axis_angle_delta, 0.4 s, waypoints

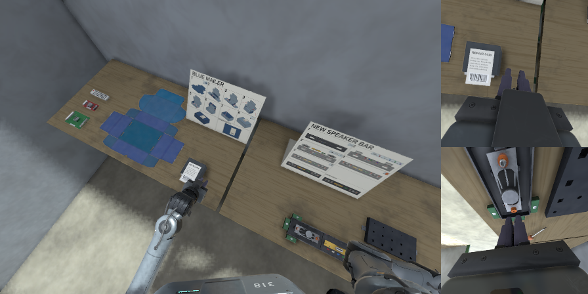R -134 -812 76, -22 -41 -89, 88 -48 0, 8. L 352 69 173, 49 -31 -82, -54 -84 0, 16. Base. Head -4 68. Camera 217 -4 945, 38 -3 -93, -7 -100 0

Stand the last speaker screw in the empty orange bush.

right position: -0.3 -0.2 -2.5; rotation: -0.28 0.32 -0.90 1.7; gripper: 0.0
left position: 0.0 0.1 0.0
base: 0.0 0.0 0.0
